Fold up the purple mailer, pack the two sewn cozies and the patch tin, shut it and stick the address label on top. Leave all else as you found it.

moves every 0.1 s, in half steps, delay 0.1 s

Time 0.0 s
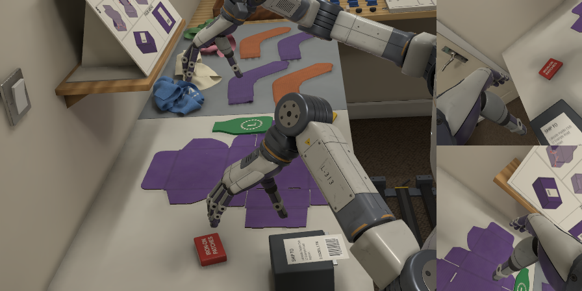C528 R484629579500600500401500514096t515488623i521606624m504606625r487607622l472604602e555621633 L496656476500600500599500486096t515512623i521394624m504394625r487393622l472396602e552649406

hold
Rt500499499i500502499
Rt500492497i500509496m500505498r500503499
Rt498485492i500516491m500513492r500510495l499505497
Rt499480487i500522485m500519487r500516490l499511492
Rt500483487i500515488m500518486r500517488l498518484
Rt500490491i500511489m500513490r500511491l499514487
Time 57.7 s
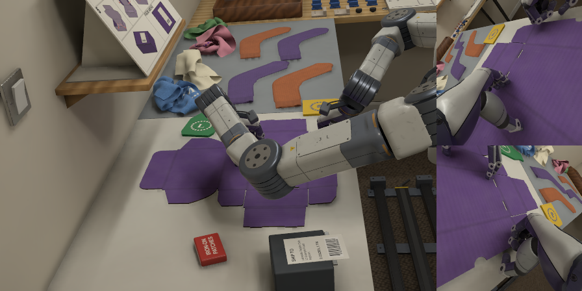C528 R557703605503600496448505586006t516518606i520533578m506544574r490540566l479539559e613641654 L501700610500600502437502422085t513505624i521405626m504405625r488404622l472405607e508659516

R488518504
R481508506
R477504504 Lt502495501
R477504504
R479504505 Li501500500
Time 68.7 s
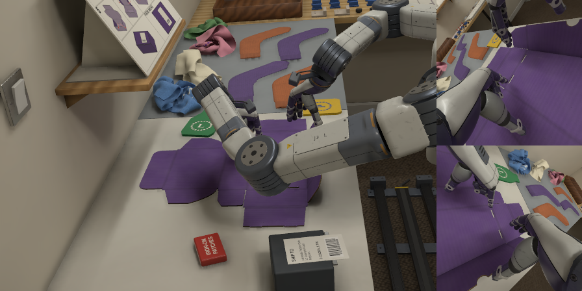C528 R539681608503600496448505585096t515488623i521606624m504606625r488606622l472602604e605631651 L501693609501600501437502422070t515512623i515398625m506456575r490460566l478461560e507656515

Rr500501500
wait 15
R489498511500494500500t500504501i500497501m500497500r500497500l500498501e505490504 L491502490500492500500t500498501i500502501
R476494525499488502500t500510501i500491501m500494500r500489500l500496502e514488509 L480502480500482500500t500488501i500511500
R461492541501480503500i500491501r500490500e520484514 L465504468498470499500i500511500
R454492549501472503500m500494500r500496500 L457504460498464499500t500487500i500510496
R448494553501468503500t500502500i500499500m500499500r500498500 L453506455498460499500t500491496i500511486
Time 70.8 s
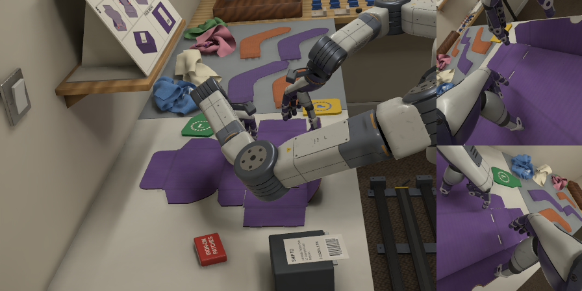C528 R535681612503600496442505581089t515496624i521598625m504602625r488598622l473596606e607629653 L497694605501600501446501416055t515503625i515408626m506456575r490460566l478461560e505657510

R446496552501466503500i500499500m500496500 L453504455497460501500t500489491i501512483
R442500546503466503500 L452504456497460501500t501488483i501509486e491494443
R438504541503464503500 L452504456498460499500t500491486i500502494
R433508530502464505500 L451506454498460499500t500496497i500501499m500500499
R428512520500464504500 L451506454498460499500t499491499i501510497m500500497r500500498l501499498
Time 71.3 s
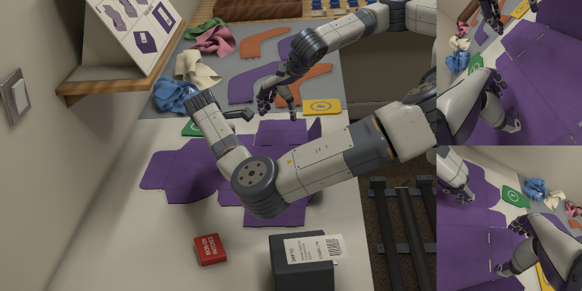C528 R519680625502600498419503559083t515498624i521595625m504597625r488596622l473596607e610629654 L484695593501600499481500402030t516485608i516423608m506456575r490460566l478461560e503657493

R428514505500466504500e470504482 L452504456497460501500t500498499i501503499m500500499r500500499l501500500
R426516491501470503500e460506474 L452504456497460501500t500491495i501508497m500500498r500500498l500499499
R429516480503474503500e453512467 L453504455498460499500t499505500i499497501m500500501r500500501l500500501
R431518472501476503500e451512465 L451504454498460499500t500503498i499495501m500500501
R434518465501478503500 L453504455497460501500i499494502
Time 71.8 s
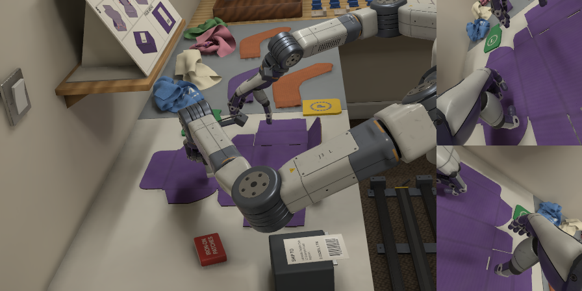C528 R502684624500600500407500536083t515498624i521595625m504597625r488596622l473596607e600631648 L473696582502600498515498401022t515480608i517429606m506456573r490460565l479461559e503655482

R436518461501482503500 L453506455497462501500t501501498m500500501
R437516457501486503500 L452504456498462499500
R440518454499486502500 L453506455498460499500
R443518453499488502500 L452504456497460501500
R447516454501488503500 L454504457497462501500
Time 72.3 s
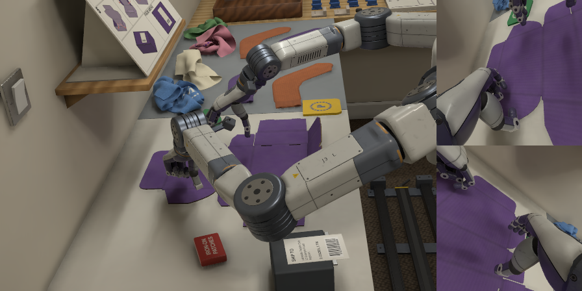C528 R486688614499600500402499522083t515498624i521595625m504597625r488596622l473596607e588635635 L461698570503600497548496412027t516482606i516424608m506456574r490460566l479461559e504655475

R453512459501490503500 L460504464497468501500
R464510470 L470504472498474499500
R480506484500496500500 L483502483
L494500493500494500500
R500500500 L500500500
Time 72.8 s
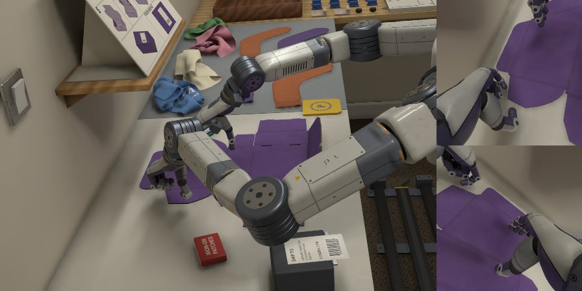C528 R477691607499600500401499515083t515498624i521595625m504597625r488596622l473596607e581636627 L453698563504600496565495425027t516482606i516424608m506456574r490460566l479461559e505654473

hold
hold
hold
hold
R503498499
hold
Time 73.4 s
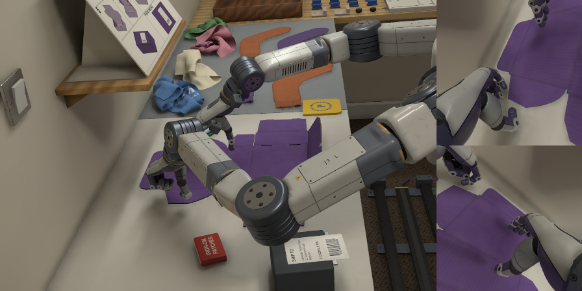C528 R477691606499600500401499515083t515498624i521595625m504597625r488596622l473596607e582636627 L453698563504600496566495425027t516482606i516424608m506456574r490460566l479461559e505654473

R503498499
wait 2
Li501501501
Li504507504
Li504509500
Li504512495
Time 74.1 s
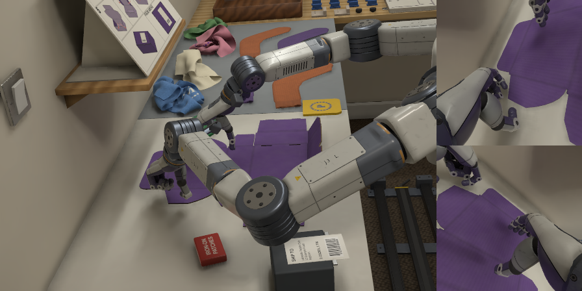C528 R478690606499600500401499515083t515498624i521595625m504597625r488596622l473596607e582636627 L453698563504600496566495425025t516482606i519427610m506456574r490460566l479461559e505654473

Li503512494
Li502512493
Li500511493
Li499510492
Li499509492
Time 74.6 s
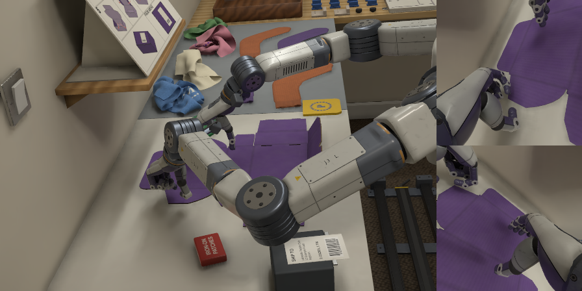C528 R478690606499600500401499515083t515498624i521595625m504597625r488596622l473596607e582636627 L453698563504600496566495425017t516482606i522444601m506456574r490460566l479461559e505654473

Li499508491
Li499507492
Li499507493
Li499507494
Li500506494
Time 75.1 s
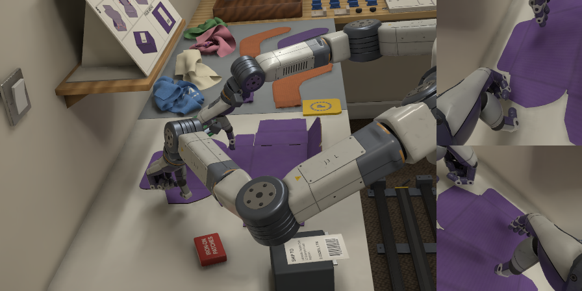C528 R478690606499600500401499515083t515498624i521595625m504597625r488596622l473596607e582636627 L453698563504600496566495425011t516482606i520457589m506456574r490460566l479461559e505654473

R500514500e502498501 Li500506494
R499540502 Li500506494e498494499
R499556502 Li499505495
R500554500
R500544500
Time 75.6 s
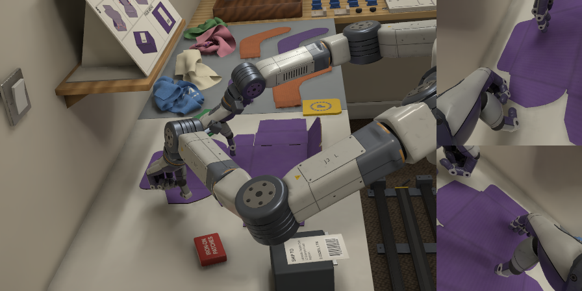C528 R478698607499600500401499515083t515498624i521595625m504597625r488596622l473596607e581640626 L453698563503600496566495425006t516482606i520467579m506456574r490460566l479461559e504654473

R500536500
R502534501t500501501
hold
Rt501501501
Rm501500501
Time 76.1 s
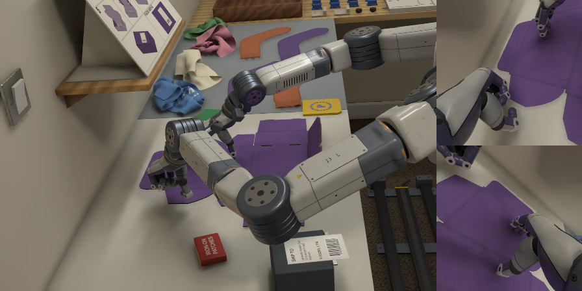C528 R477700606499600500401499515084t514497624i521595625m503596624r488596622l473596607e581641624 L454698563503600497566495425005t516482606i519468578m506456574r490460566l479461559e504654473

R504536501
Rm501501502 L497506503
Rt502502501 L497522503
L496542505
L497544503498500499500
R504536501500500500500t502502500 L496534505
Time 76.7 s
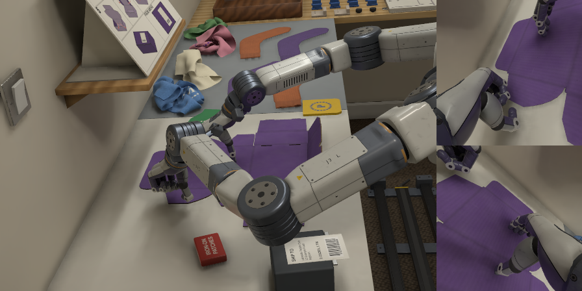C528 R477700606499600500401499515083t514497625i521595625m504595625r488596622l473596607e581641624 L454701563503600497566495425005t516482606i519468578m506456574r490460566l479461559e505655473

R504536501m501502501 L496518509
L498510516
L500504523
L499504525
Rt503503500 L499506525
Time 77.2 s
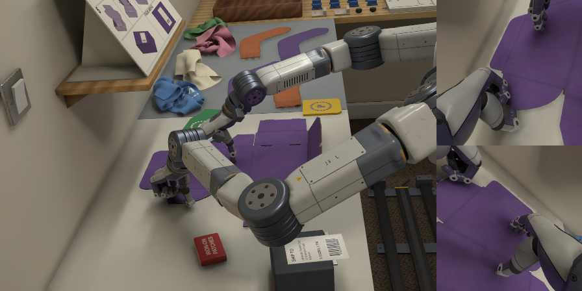C528 R477700606498600500401498515083t514497624i521595625m504596625r488596622l473596607e581641625 L454705566503600496566495425005t516482606i519468578m506456574r490460566l479461559e505657476

L500506523
L498502516
Rt503503501 L495500507
L495496502
L495494502
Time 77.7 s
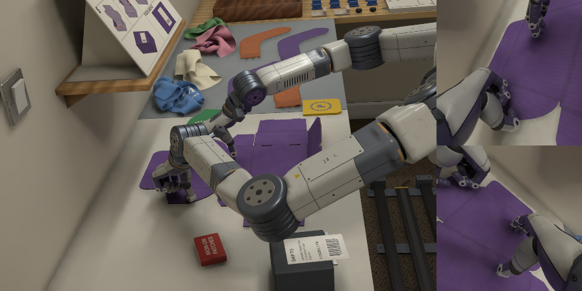C528 R477700606498600500401498515084t515497624i521595625m504596625r488596622l473596607e581641625 L455704570503600496566495425005t516482606i519468578m506456574r490460566l479461559e504657479

L495492502
Rt503503501 L495494502
L497494503
L497494503
Rm501502501 L496492505
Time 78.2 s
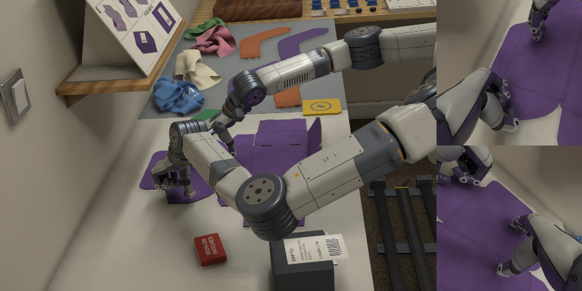C528 R477700606498600500401498515083t515497624i521595625m504596625r488596622l473596607e581641625 L455702570503600496566495425005t516482606i519468578m506456574r490460566l479461559e504656479

Rt503504501 L496490505
L495490507
L495488507
Rm500502501 L497488507
L497488507
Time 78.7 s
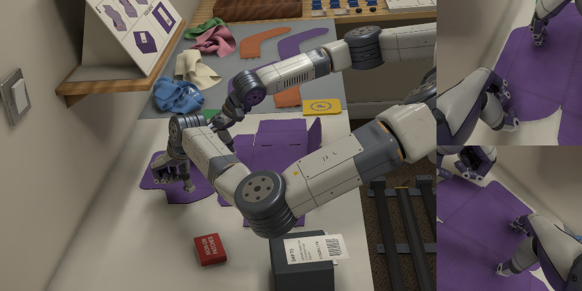C528 R477700606498600500401498515083t515497624i521595625m504596625r488596622l473596607e581641625 L455698571503600496566495425005t516482606i519468578m506456574r490460566l479461559e504655480

Rt503504501 L498488512
L497486514
L497486518
L498490516
L498496512
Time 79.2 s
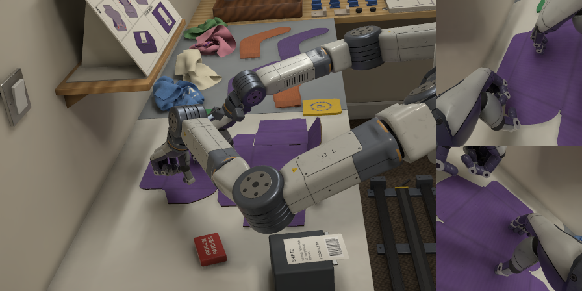C528 R477700606498600500401498515083t515498624i521595625m504596625r488596622l473596607e581641625 L456693574503600496566495425005t516482606i519468578m506456574r490460566l479461559e503654483

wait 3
Rt504504501
hold
L492508503
L490510505
hold
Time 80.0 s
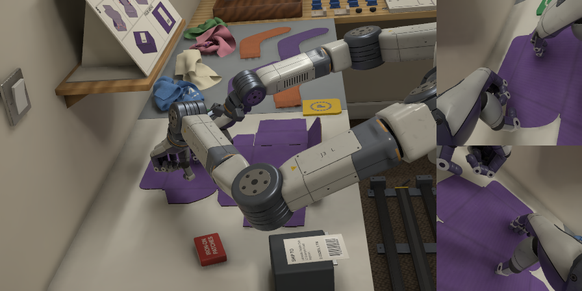C528 R477700606498600500401498515083t515498625i521595625m504596625r488596622l473596607e581641625 L455693575503600496566495425005t516482606i519468578m506456574r490460566l479461559e503654483

hold
L495506502
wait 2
L493504491
L491500473
L488494457
L486490448
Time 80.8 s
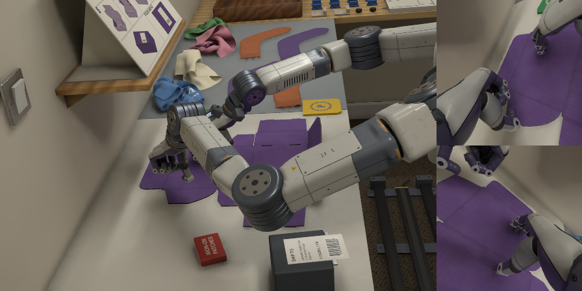C528 R477700606498600500401498515083t515498625i521595625m504596625r488596622l473596607e581641625 L455693573503600496566495425005t516482606i519468578m506456574r490460566l479461559e503654482

L487490450
L488492457
L491496473
hold
hold
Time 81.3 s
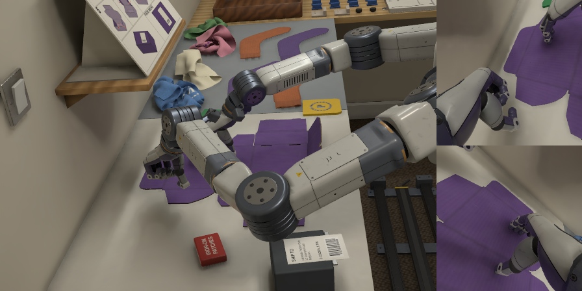C528 R477700606498600500401498515083t515498625i521595625m504596625r488596622l473596607e581641625 L453689561503600496566495425005t516482606i519468578m506456574r490460566l479461559e504651472

hold
Rt504504500 L495530507e500500500
L496554511e502512505
L497570514
L497568514
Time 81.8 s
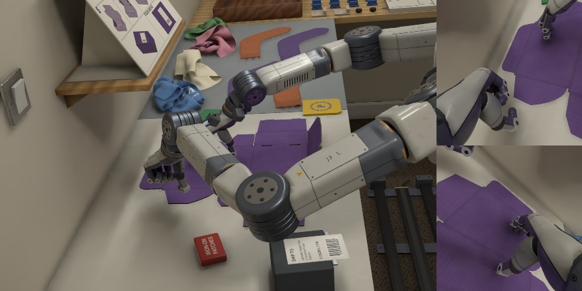C528 R478700606498600500401498515083t515498624i521595625m504596625r488596622l473596607e581641625 L453695562503600496566495425005t516482606i519468578m506456574r490460566l479461559e504653473

Rt504504501 L498558512
L497546507
L496528511
L497514518
Rm500502501 L500506523
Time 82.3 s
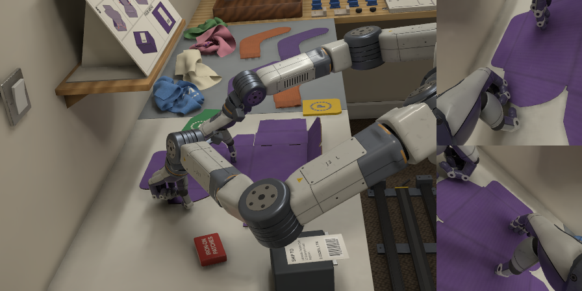C528 R477700606498600500401498515083t515497624i521595625m504596625r488596622l473596607e581641625 L453706564503600496566495425005t516482606i519468578m506456574r490460566l479461559e505657475

L500506523
L500506528
L501506532
Rt505504502 L501504530
L500500522
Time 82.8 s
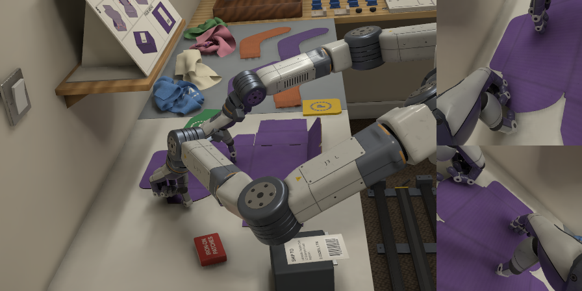C528 R478700607498600501401498515084t514497624i521595625m503597625r488596622l473596607e581641625 L453705568503600495566495425007t510485607i519468578m506456574r490460566l479461559e505658479

Rm501500501 L501496515
L501492515
Rt503506501i500497501m501499500 L502490518
Rt502514501i500493501m501496500 L502488518
Rt502522501i500489501m501494500 L502488518
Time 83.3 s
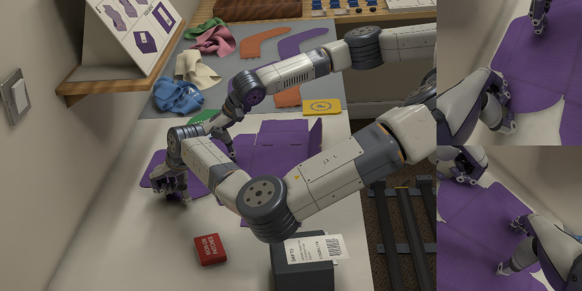C528 R477700607498600501401498515084t513497625i521595625m503597625r488596622l473596607e581641625 L453704568503600495565495425007t509485608i519468578m506456574r490460566l479461559e504657479

Rt503524501i500490500m501493500 L503490516
Rt503523501 L503490516
Rt504518501i500496500 L502490518
Rt504513501i500499501m500499501 L502488518
Rt504510501i500501501m500500501 L501486520
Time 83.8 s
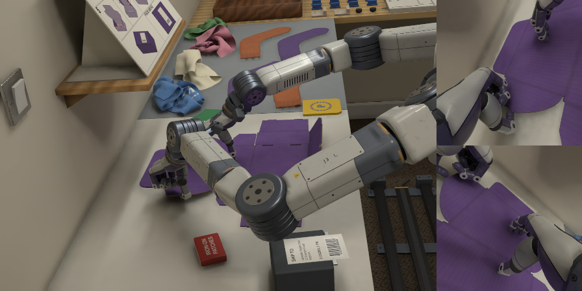C528 R478700606499600500401499515078t511499625i521589626m504593625r488596622l473596607e581641625 L454701569503600496565495424007t509484607i519468578m506456574r490460566l479461559e504656479

Rt504507501i500502501m500501501 L501486520
Rt504505501i500503500 L501488520
Rt504504501i500504499m500502500 L500488522
Rt504503501 L502488524
Rt504502500i501505499 L501490526
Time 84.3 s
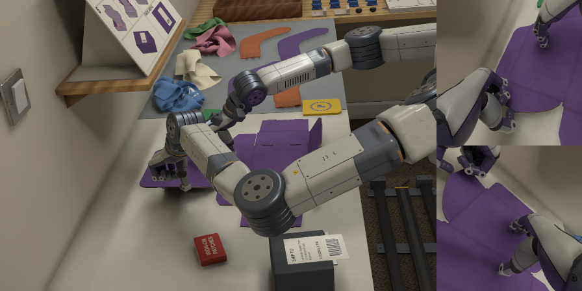C528 R478700606498600500401498515078t511498624i520590626m504593625r488596622l473596607e581641625 L454695571503600496565495425006t511483607i519468578m506456574r490460566l479461559e503654481

L501492526
Ri500502500
Rt504502501m500503501
L499510508
hold
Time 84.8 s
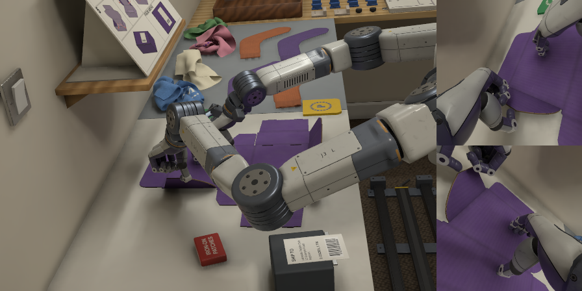C528 R478700606499600500401499515081t511497624i521595626m504592625r488596622l473596607e581641625 L454693574503600496565495425005t512483606i519468578m506456574r490460566l479461559e502654483

hold
L497506492
Rt504501501 L493504474
L487496455
L486488446
L487488450e502480454
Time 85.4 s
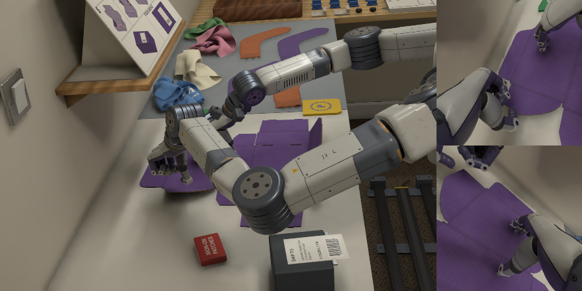C528 R477700606499600500401499515081t512497624i521595626m504592625r488596622l473596607e581641625 L454692568503600496566495425005t516482606i519468578m506456574r490460566l479461559e503653476

L490494464
L492498482
hold
hold
hold
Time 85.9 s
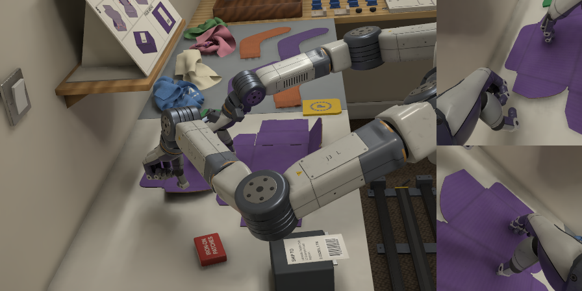C528 R477700606499600500401499515081t511497624i521595626m504592625r488596622l473596607e581641625 L453690561503600496566495425005t516482606i519468578m506456574r490460566l479461559e504650471

Li501500506m500503504r500502505l501501505
Li501496510m499497509r499498509l500499508
Li502495511m499496510r498498509l498499508
Li501494511m499496510r498497509l498498508
Li501492510m500494510r499496509l498497508
Li500492510m500494509r500495509l499496508
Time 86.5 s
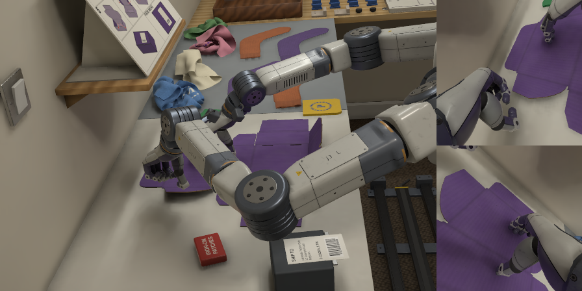C528 R477700606499600500401499515081t511497624i521595626m504592625r488596622l473596607e581641625 L453690561503600496566495425009t516482606i521463590m505454585r489458576l477460568e504650472

Li500491510m500493509r500494509l500495508
Li500490509m500492509r500494509l500494508
Li500489508m500491509r500493509l500494507
Li500488508m500490508r500492508l499493507
Li500487507m500489507r500491508l499492507
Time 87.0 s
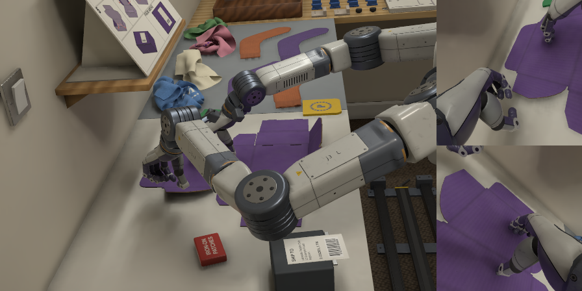C528 R477700606499600500401499515081t511497624i521595626m504592625r488596622l473596607e581641625 L453690561503600496566495425023t516482606i521447607m505442601r489449592l476452582e503650472

Li500487506m500488507r499490507l499492506
Li501486505m500488506r499490507l499491506
R503526503t504512501i500491500m500499501r500491500l500493503 L500508487500502500500i501486504m500487505r499489506l499490505
R503508503t504528500i500483500m500495501 L509512465500508500500i501485503m499486504r499488505l499490504
R511486498499498502500t505543496i500476499m500490500 L520516435500518500500i501485502m499486503r500488505l499489504
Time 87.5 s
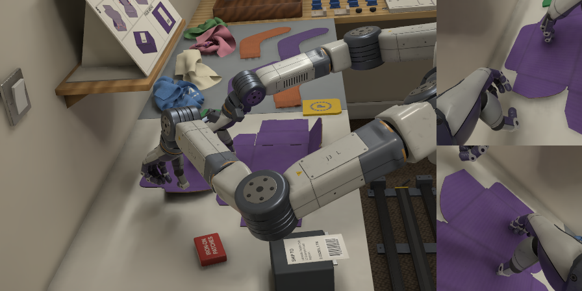C528 R478700606499600500401499515079t512498624i521592626m504593625r488592622l473593608e581641625 L453690559503600496565495424043t516482606i522426616m505423611r487433603l475438592e504650468

R529460485501490503500t505546493i500478498m500488499r500497500 L533520408500530500500i501484501m500485502r500487504l498489503
R556448470501480503500t504533489i500483497m500486498r500498500l500499500 L536520398498544499500i501484500m500485501r499487503l498489502
R585456455500470500500t499474502i500514500m500502500l499501499e555474570 L533518408498558499500i501484499m500485500r499486502l498488501
R589478457498470499500 L520516435499558497500i501484498m500485499r499486501l498488500
R554494476l499503499 L505512470501536498500i501484496m500486499r499485500l498488499
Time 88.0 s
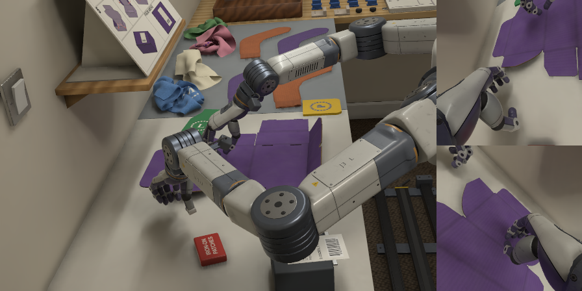C528 R490691600498600500400498500030t517532622i521574625m504580624r488586622l473586610e591636638 L461695538501600494535494407067t516482606i524401617m505400614r486412609l472421596e512646449

R518502492 Li501484495m500489500r499485499l497488499
Li501484494m500492500r499488499l498490499
Li501485493m500494501r499491500l498492499
L501500498i501488494m500494501r500494501l499494500
Li501491496m500495501r500495501l499495500
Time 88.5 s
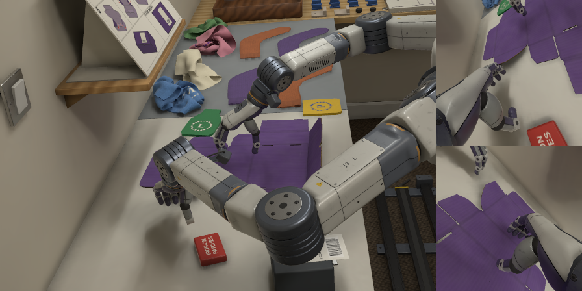C528 R495691598498600500400498495062t515509624i521586625m504585625r488586622l473586610e592636640 L461696536501600494525494403087t516482606i525377609m505384614r485393609l469404595e512646449

L500500500m500494500r500495501l499496500
R516500491500494500500 L497504497500506500500i500495498m500494500r500495500l499495500
R545498478500486500500 L493510489500518500500i500495497m500494500r500495500
R579498461500476500500 L491516479500530500500i500495497m500495500r500495500l499496500
R608496447500466500500e555496546 L487522472498542499500i500495497m500495499r499495500l499495499
